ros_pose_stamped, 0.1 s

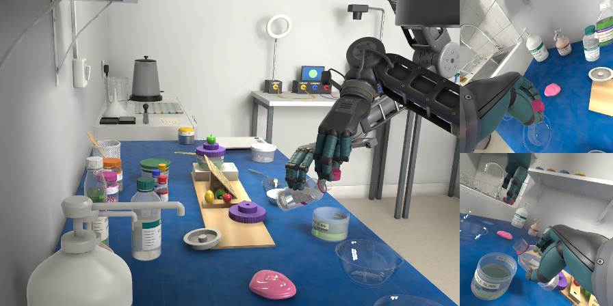R 251 -90 90, 34 42 -84, 77 40 51, 44, tips 16 16 124, 21 75 125, 4 75 125, -12 71 122. L 269 87 188, 0 0 -100, -67 -75 0, 25, tips 14 -29 124, 24 -67 125, 7 -70 125, -10 -43 56. Base. Camera 584 889 433, -15 -96 -25, -99 14 3
right_pose: {position: {x: 0.2513, y: -0.0902, z: 0.0901}, orientation: {x: 0.474, y: 0.835, z: 0.277, w: 0.045}}
right_gripper: {position: 0.0439}
right_thumb: {thumb_x: 0.0160, thumb_y: 0.0160, thumb_z: 0.1244}
right_index: {index_x: 0.0208, index_y: 0.0751, index_z: 0.1253}
right_middle: {middle_x: 0.0041, middle_y: 0.0746, middle_z: 0.1250}
right_ring: {ring_x: -0.0123, ring_y: 0.0714, ring_z: 0.1216}
left_pose: {position: {x: 0.2692, y: 0.0872, z: 0.1877}, orientation: {x: -0.935, y: 0.356, z: 0.000, w: 0.000}}
left_gripper: {position: 0.0249}
left_thumb: {thumb_x: 0.0142, thumb_y: -0.0290, thumb_z: 0.1242}
left_index: {index_x: 0.0237, index_y: -0.0674, index_z: 0.1251}
left_middle: {middle_x: 0.0067, middle_y: -0.0704, middle_z: 0.1250}
left_ring: {ring_x: -0.0098, ring_y: -0.0426, ring_z: 0.0562}
base: {forward: 0.0000, left: 0.0000, turn_left: 0.000}

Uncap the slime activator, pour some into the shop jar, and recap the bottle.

right_pose: {position: {x: 0.2531, y: -0.0896, z: 0.0935}, orientation: {x: 0.462, y: 0.842, z: 0.262, w: 0.091}}
right_gripper: {position: 0.0288}
right_thumb: {thumb_x: 0.0172, thumb_y: 0.0507, thumb_z: 0.1147}
right_index: {index_x: 0.0207, index_y: 0.0554, index_z: 0.1211}
right_middle: {middle_x: 0.0039, middle_y: 0.0640, middle_z: 0.1218}
right_ring: {ring_x: -0.0111, ring_y: 0.0674, ring_z: 0.1204}
left_pose: {position: {x: 0.2692, y: 0.0873, z: 0.1877}, orientation: {x: -0.934, y: 0.356, z: 0.000, w: 0.000}}
left_gripper: {position: 0.0100}
left_thumb: {thumb_x: 0.0154, thumb_y: -0.0448, thumb_z: 0.1193}
left_index: {index_x: 0.0224, index_y: -0.0598, index_z: 0.1235}
left_middle: {middle_x: 0.0061, middle_y: -0.0636, middle_z: 0.1234}
left_ring: {ring_x: -0.0098, ring_y: -0.0419, ring_z: 0.0569}
